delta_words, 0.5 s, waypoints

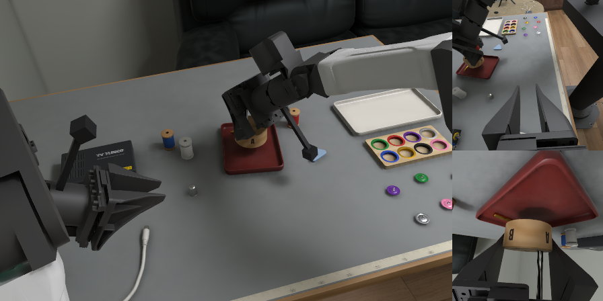R 21 571 698, -52 67 53, -73 -2 -69, 69. L -127 440 409, 81 52 27, 31 0 -95, 26. Camera 1385, -4 67 74, 100 5 0

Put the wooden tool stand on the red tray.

R right 1 down 19 near 5 tipaway 0 close 10 L right 0 tipaway 0
